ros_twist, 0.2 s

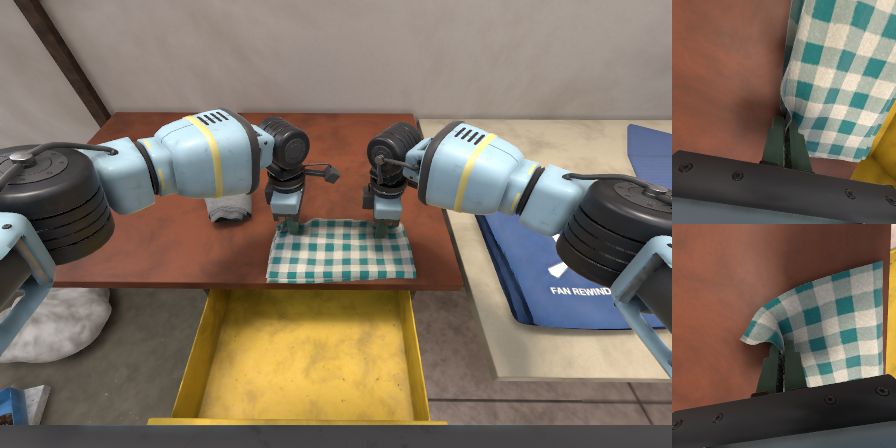R 582 -97 834, -4 0 -100, -100 6 4, 4. L 588 91 839, -7 0 -100, -100 6 7, 4. Base. Head 0 50. Camera 174 0 1343, 64 0 -77, 0 -100 0

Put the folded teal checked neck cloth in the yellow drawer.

right_twist: {linear: {x: -0.036, y: 0.000, z: 0.100}, angular: {x: 0.01, y: -0.05, z: 0.00}}
right_gripper: {position: 0.007}
left_twist: {linear: {x: -0.035, y: 0.000, z: 0.103}, angular: {x: 0.03, y: -0.08, z: 0.00}}
left_gripper: {position: 0.000}
cmd_vel: {linear: {x: 0.000, y: 0.000}, angular: {z: 0.00}}
head: {pan: 0.00, tilt: 0.00}
